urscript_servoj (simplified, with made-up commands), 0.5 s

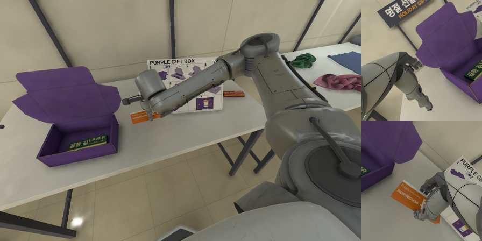R joints 82 56 -90 126 45 -77 102, 618 -124 941, 0 0 -100, 100 -8 0, 51, tips 13 15 134, 25 82 135, 7 82 135, -12 82 132. L joints 17 68 -14 109 67 -32 5, 685 417 969, 45 -22 -87, -78 37 -50, 104, tips 9 11 133, 25 -113 135, 6 -113 136, -12 -113 132. Torso joints 686. Base. Head -27 46. Camera 127 -36 1385, 61 -32 -72, -46 -89 0
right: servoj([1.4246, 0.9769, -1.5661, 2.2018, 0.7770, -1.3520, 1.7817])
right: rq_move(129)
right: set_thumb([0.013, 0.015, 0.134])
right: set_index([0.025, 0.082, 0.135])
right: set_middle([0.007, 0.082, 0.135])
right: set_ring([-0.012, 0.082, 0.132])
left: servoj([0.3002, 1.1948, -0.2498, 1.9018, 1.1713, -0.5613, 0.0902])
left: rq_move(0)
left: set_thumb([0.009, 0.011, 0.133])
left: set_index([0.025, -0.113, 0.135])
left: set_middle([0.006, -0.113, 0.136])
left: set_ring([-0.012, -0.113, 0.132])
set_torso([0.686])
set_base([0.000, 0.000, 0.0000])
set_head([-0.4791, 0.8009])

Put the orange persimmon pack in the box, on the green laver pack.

right: servoj([1.5052, 0.5924, -1.5460, 1.9085, 0.8581, -1.4639, 1.8896])
right: rq_move(166)
right: set_thumb([0.013, 0.029, 0.132])
right: set_index([0.024, 0.075, 0.135])
right: set_middle([0.006, 0.078, 0.134])
right: set_ring([-0.012, 0.079, 0.131])
left: servoj([0.2941, 1.1875, -0.2499, 1.9001, 1.1675, -0.5567, 0.0843])
left: set_thumb([0.008, 0.011, 0.133])
left: set_index([0.025, -0.112, 0.135])
left: set_middle([0.007, -0.113, 0.135])
set_torso([0.691])
set_base([0.000, 0.000, -0.0001])
set_head([-0.4773, 0.8004])
